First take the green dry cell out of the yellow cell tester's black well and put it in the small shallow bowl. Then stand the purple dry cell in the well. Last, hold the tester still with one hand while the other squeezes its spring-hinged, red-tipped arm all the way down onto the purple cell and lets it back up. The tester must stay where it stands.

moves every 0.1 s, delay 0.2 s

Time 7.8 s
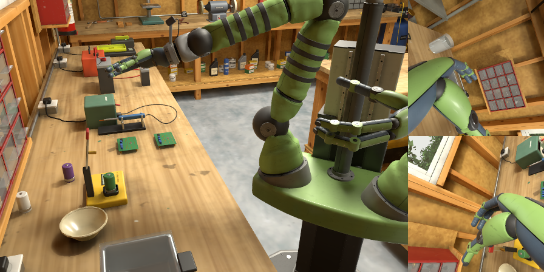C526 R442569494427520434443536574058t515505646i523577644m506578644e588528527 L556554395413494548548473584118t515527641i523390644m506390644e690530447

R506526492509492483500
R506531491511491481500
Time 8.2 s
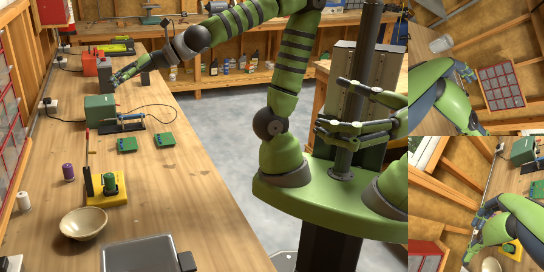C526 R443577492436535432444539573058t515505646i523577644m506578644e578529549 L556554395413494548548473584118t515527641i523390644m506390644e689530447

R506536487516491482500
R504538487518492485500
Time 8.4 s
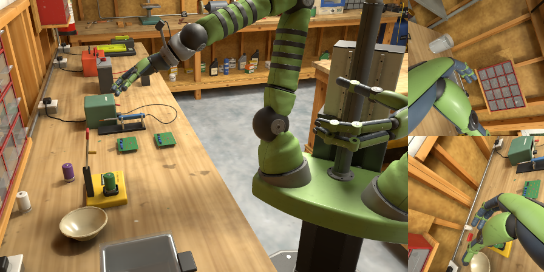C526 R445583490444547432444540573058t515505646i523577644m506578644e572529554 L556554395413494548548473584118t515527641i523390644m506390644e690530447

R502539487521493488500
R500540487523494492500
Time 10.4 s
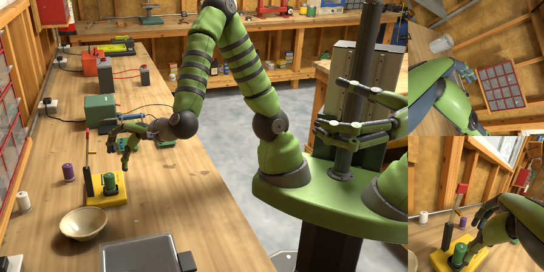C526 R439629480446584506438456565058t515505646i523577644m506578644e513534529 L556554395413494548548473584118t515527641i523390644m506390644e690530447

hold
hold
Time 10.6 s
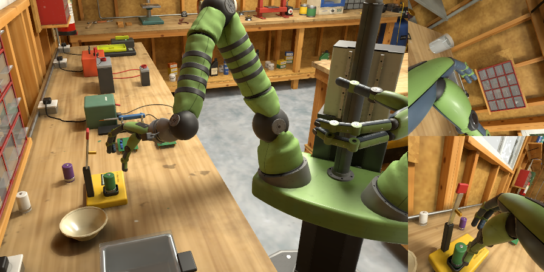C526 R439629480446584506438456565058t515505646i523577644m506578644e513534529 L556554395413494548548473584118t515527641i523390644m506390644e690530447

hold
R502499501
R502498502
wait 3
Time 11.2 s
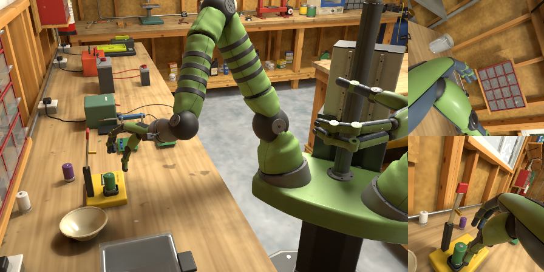C526 R439629480446584506438456565058t515505646i523577644m506578644e513534529 L556554395413494548548473584118t515527641i523390644m506390644e690530447

R495505501 L501499501
R489511501
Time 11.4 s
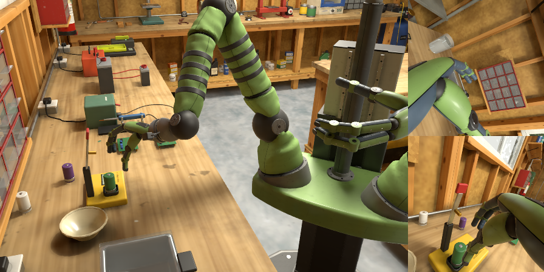C526 R439629481446584506438456565058t515505646i523577644m506578644e514534529 L556554395413494548548473584118t515527641i523390644m506390644e690530447

R480523501
R475532500
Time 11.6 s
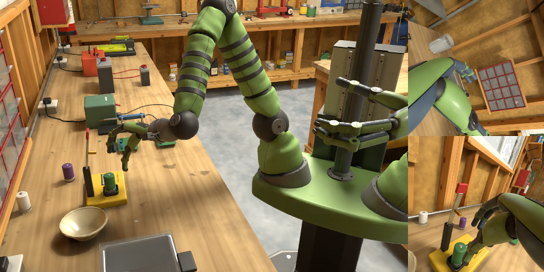C526 R438630481446584506438456565058t515505646i523577644m506578644e512535529 L556554395413494548548473584118t515527641i523390644m506390644e690530447

R476538501e461523489
R482538501
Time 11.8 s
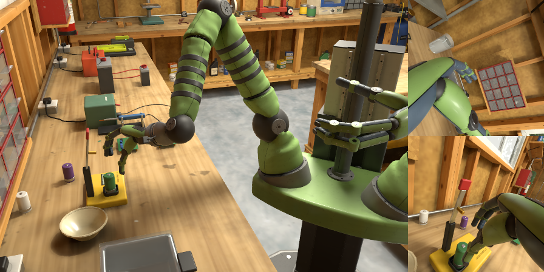C526 R435635481447584506438456565058t515505646i523577644m506578644e508537527 L556554395413494548548473584118t515527641i523390644m506390644e690530447

R491533501
R497525501
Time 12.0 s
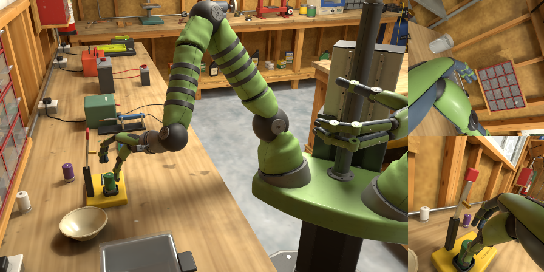C526 R431641481447584506438456565058t515505646i523577644m506578644e501541525 L556554395413494548548473584118t515527641i523390644m506390644e690529447

R500515501
R501507501
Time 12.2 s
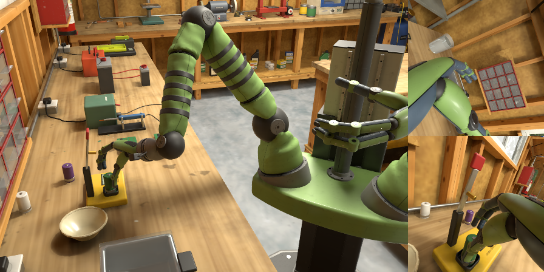C526 R430646481447584506438456565058t515505646i523577644m506578644e497543524 L556554395413494548548473584118t515527641i523390644m506390644e690529447

hold
hold
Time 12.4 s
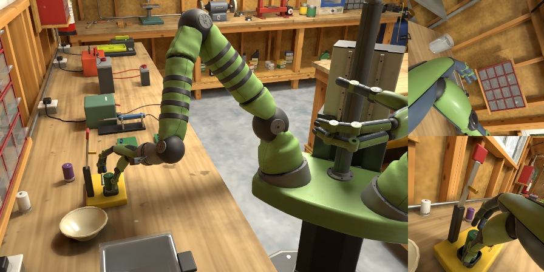C526 R430648481446584506438456565058t515505646i523577644m506578644e496544524 L556554395413494548548473584118t515527641i523390644m506390644e690529447

hold
Rt500503500i500497500m500497500
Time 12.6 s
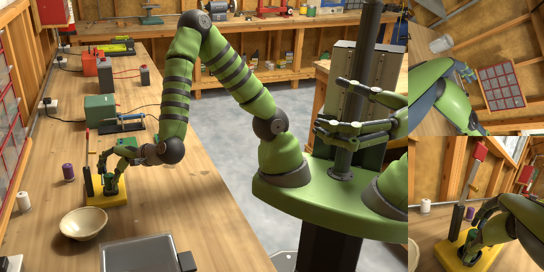C526 R430648481446584506438456565057t515505646i523577644m506578644e496544524 L556554395413494548548473584118t515527641i523390644m506390644e690529447

Rt500505500i500495500m500495500
Rt500505500i500495500m500495500
Rt499505500i500495500m500495500
Rt499505500i500495500m500495500
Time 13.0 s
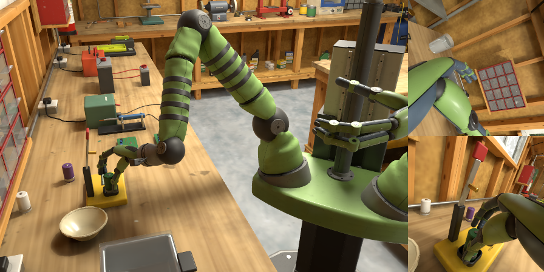C526 R430648481446584506438456565049t515510646i523574644m506574644e496544524 L556554395413494548548473584118t515527641i523390644m506390644e690529447

Rt500505500i500495500m500495500
Rt500505500i500495500m500495500
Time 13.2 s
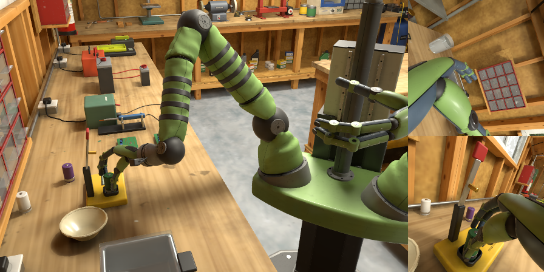C526 R430648481446584506438456565042t515513646i523571644m506571644e496544524 L556554395413494548548473584118t515527641i523390644m506390644e690529447

Rt500499500i500501500m500495500
Rt500503500i500498499m500499499
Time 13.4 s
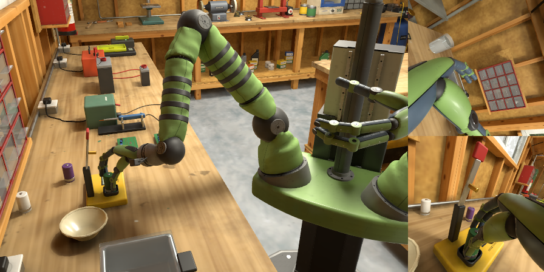C526 R430648481446584506438456565036t515517647i523568644m506567644e496544524 L556554395413494548548473584118t515527641i523390644m506390644e690529447

Rt500509501i499495499m500499499
Rt500512501i499493499m500498499
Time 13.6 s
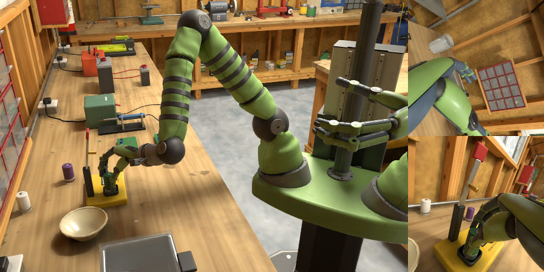C526 R430648481446584506438456565037t515516646i523568644m506566644e496544524 L556554395413494548548473584118t515527641i523390644m506390644e690529447

hold
Ri499493498m500496499
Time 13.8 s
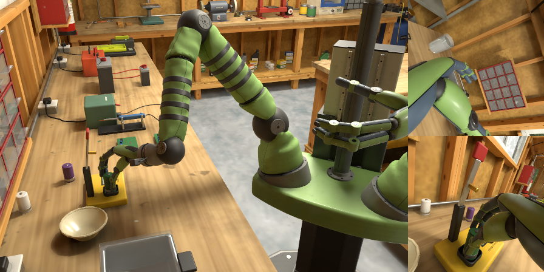C526 R430648481446584506438456565034t515518647i523567644m506567644e496545524 L556554395413494548548473584118t515527641i523390644m506390644e690529447

Rt501509500
hold
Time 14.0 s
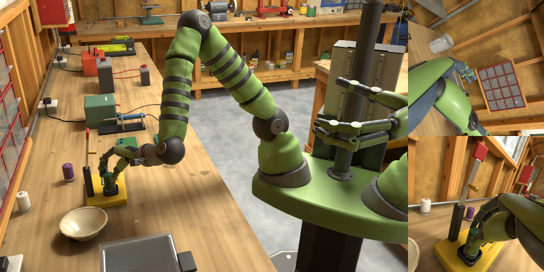C526 R430648481446584506438456565033t514519647i523567644m506567644e496545524 L556554395413494548548473584118t515527641i523390644m506390644e690529447

hold
R501491501
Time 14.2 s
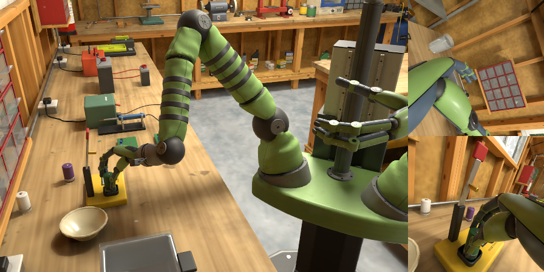C526 R430648481446584506438456565033t514519647i523567644m506567644e496545524 L556554395413494548548473584118t515527641i523390644m506390644e690529447

R502483501
R510474501500497501500
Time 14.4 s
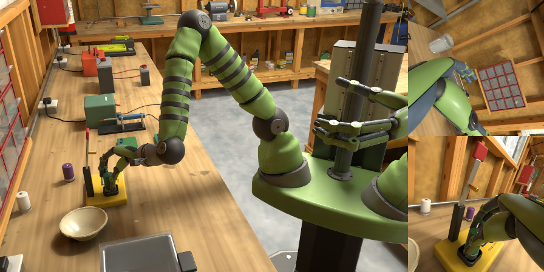C526 R430648481446584506438456565033t514519647i523567644m506567644e496544524 L556554395413494548548473584118t515527641i523390644m506390644e690529447

R519470499500494501500
R526474488500488500500t502511501m500495499
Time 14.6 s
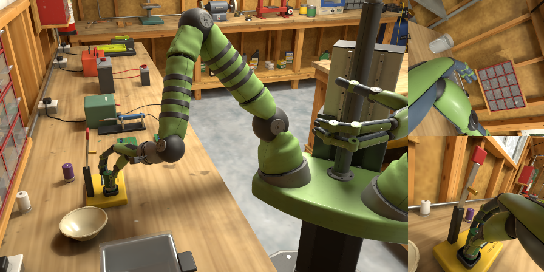C526 R430644481446584506438456565033t514519647i523567644m506567644e499542525 L556554395413494548548473584118t515527641i523390644m506390644e690529447

R526480474500483500500t502513501i499492498
R517486462500479500500t502514500i499491497m500494498
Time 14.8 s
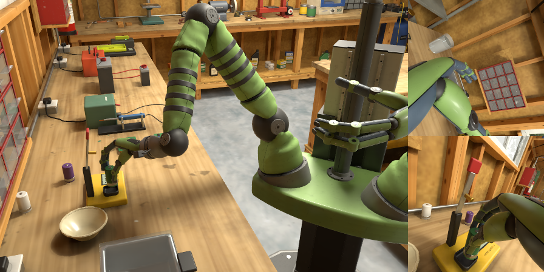C526 R434640480446584503435455562033t515519647i523567644m506567644e504539527 L556554395413494548548473584118t515527641i523390644m506390644e690529447

R504489455500477500500
R490490455500476500500
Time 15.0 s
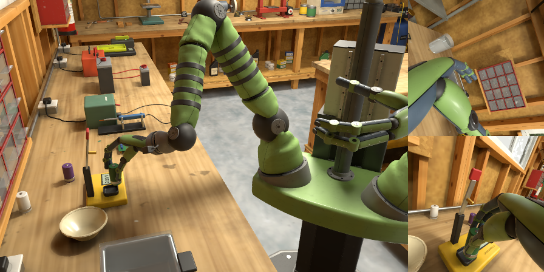C526 R437638474446584498429455554033t515519647i523567644m506567644e507537527 L556554395413494548548473584118t515527641i523390644m506390644e689529447

R479491457500476500500
R472492462500476500500
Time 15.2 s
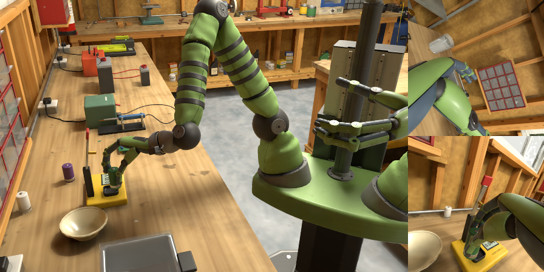C526 R436636466446584491423455545032t515519647i523567644m506567644e508537527 L556554395413494548548473584118t515527641i523390644m506390644e689529447

R468495467500476500500
R469499470500476500500
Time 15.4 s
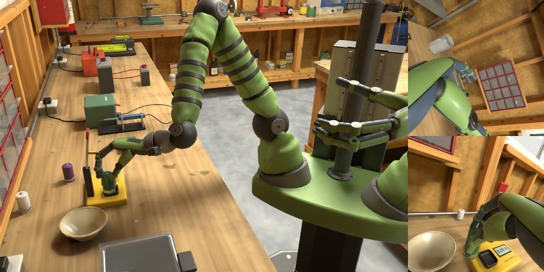C526 R432635460448584485417455534032t515519647i523567644m506567644e507537527 L556554395413494548548473584118t515527641i523390644m506390644e689529447

R472504473499476500500
R477510475499477501500e483512504
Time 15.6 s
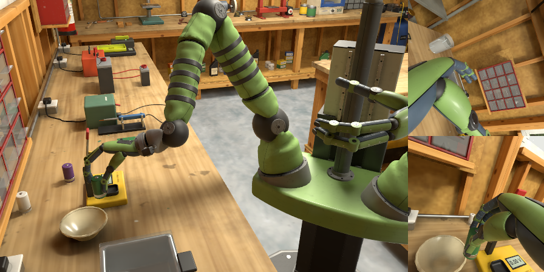C526 R427635454451584478413456523032t515519647i523567644m506567644e506538527 L556554395413494548548473584118t515527641i523390644m506390644e689529447

R483515478499479501500
R489517482499484500500
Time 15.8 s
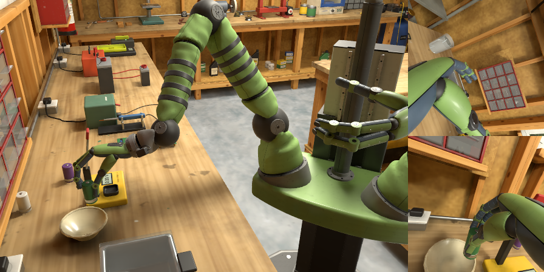C526 R423636449454584472411456512032t515519647i523567644m506567644e504539528 L556554395413494548548473584118t515527641i523390644m506390644e690529447

R493517486499490500500
R496511491
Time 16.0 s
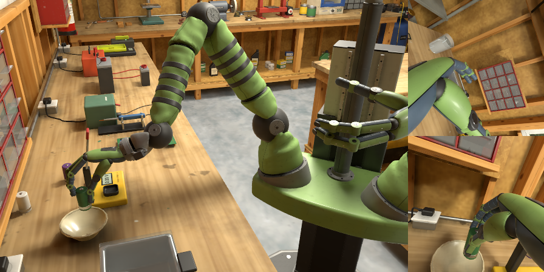C526 R421639446457584467411455503032t515520647i523567644m506567644e501541528 L556554395413494548548473584118t515527641i523390644m506390644e690530447

hold
R500501499500499500500
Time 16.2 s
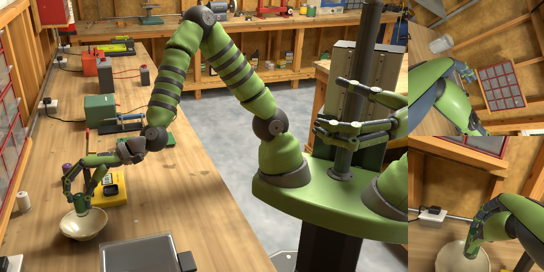C526 R420642444459584465410456500032t515520647i523567644m506567644e498543528 L556554395413494548548473584118t515527641i523390644m506390644e690530447

Rt500513501
hold
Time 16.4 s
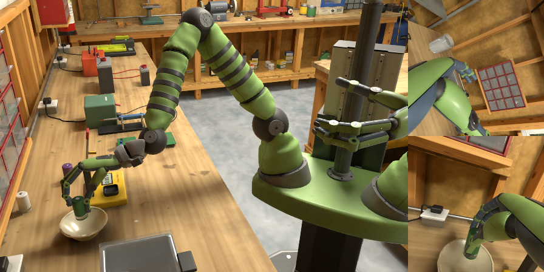C526 R420642443459584465410456499032t515520647i523567644m506567644e498544528 L556554395413494548548473584118t515527641i523390644m506390644e690530447

hold
R501505500
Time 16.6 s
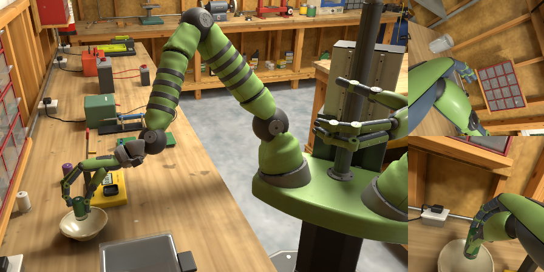C526 R420642443459584465410456499032t515520647i523567644m506567644e498544528 L556554395413494548548473584118t515527641i523390644m506390644e690530447

R502511500
R502520499
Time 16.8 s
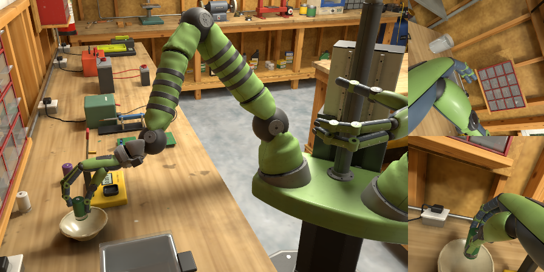C526 R420642443459584465410456499032t515520647i523567644m506567644e497544528 L556554395413494548548473584118t515527641i523390644m506390644e690530447

R502524499
R502525499
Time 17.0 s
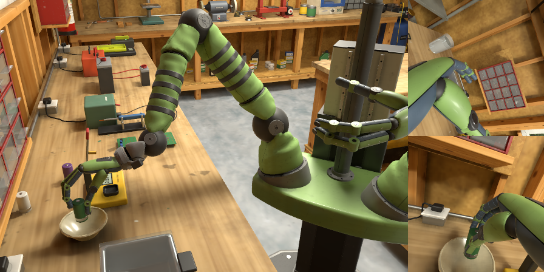C526 R420645443459584465410456499032t515520647i523567644m506567644e496545527 L556554395413494548548473584118t515527641i523390644m506390644e690530447

R502522500
R502517500
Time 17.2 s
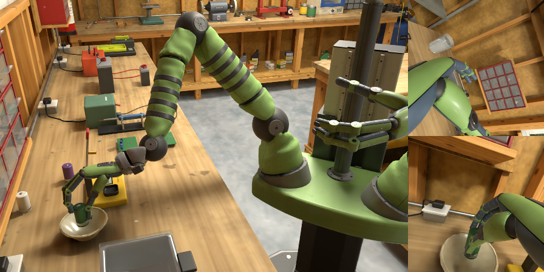C526 R420649443459584465410456499032t515520647i523567644m506567644e493548526 L556554395413494548548473584118t515527641i523390644m506390644e690530447

R501512501
R501507501
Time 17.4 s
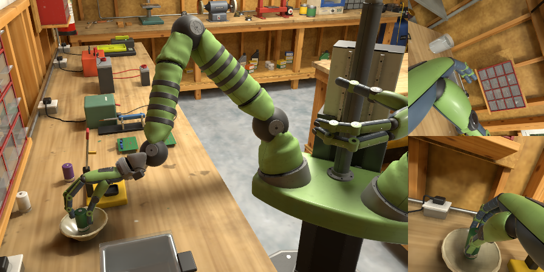C526 R420653443459584465410456499032t515520647i523567644m506567644e490550525 L556554395413494548548473584118t515527641i523390644m506390644e690530447

hold
hold
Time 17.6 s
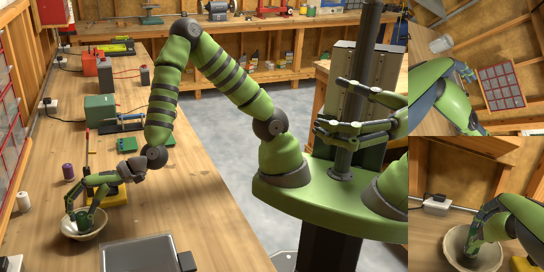C526 R420654443459584465410456499032t515520647i523566644m506567644e489551525 L556554395413494548548473584118t515527641i523390644m506390644e690530447

hold
Rt501510500i499494498m500496498
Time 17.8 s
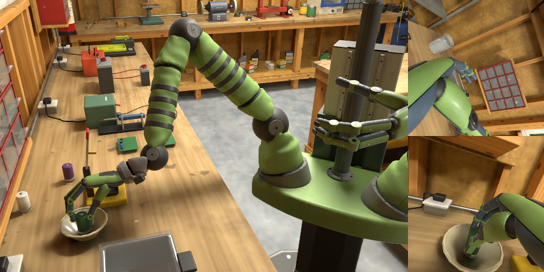C526 R420654443459584465410456499032t515520647i523566644m506567644e489551525 L556554395413494548548473584118t515527641i523390644m506390644e690530447

Rt500503500i500498499m500498499
Rt500499500i500501500m500501500
Rt500499500i500501500
Rt500498500i500501500m500502500
Rt500498500i500502500m500502500
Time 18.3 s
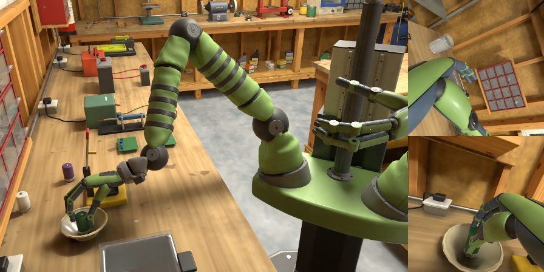C526 R420655443459584465410456499035t515518647i523568644m506569644e489551525 L556554395413494548548473584118t515527641i523390644m506390644e690530447

Rt500493500i500505500m500505500
Rt500491499m500503500
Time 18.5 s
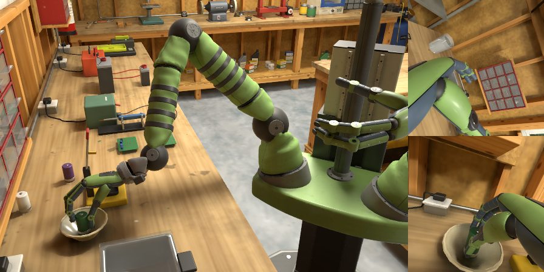C526 R420655443459584465410456499038t514517647i523569644m506570644e489551525 L556554395413494548548473584118t515527641i523390644m506390644e690530447

Rt500494499i500502500
R501499500
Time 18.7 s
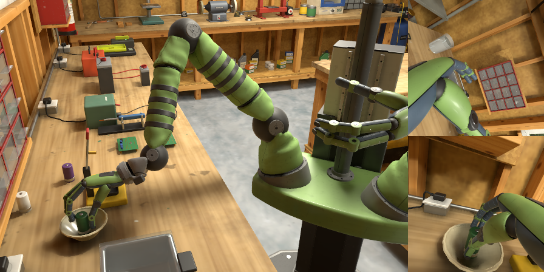C526 R420655443459584465410456499046t514512647i523573644m506573644e489551525 L556554395413494548548473584118t515527641i523390644m506390644e690530447

hold
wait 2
R501490501t501497500i500503500m500503500
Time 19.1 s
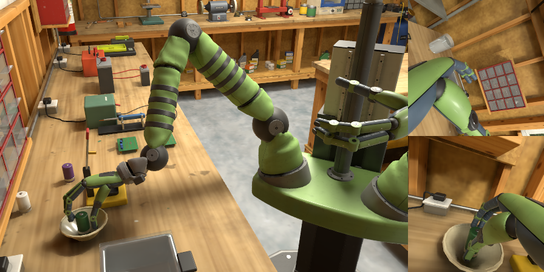C526 R420655443459584465410456499049t514509646i523573644m506573644e489551525 L556554395413494548548473584118t515527641i523390644m506390644e690530447

R501480501t501495499i500504500m500505500
R503463502
R506450504500501501500
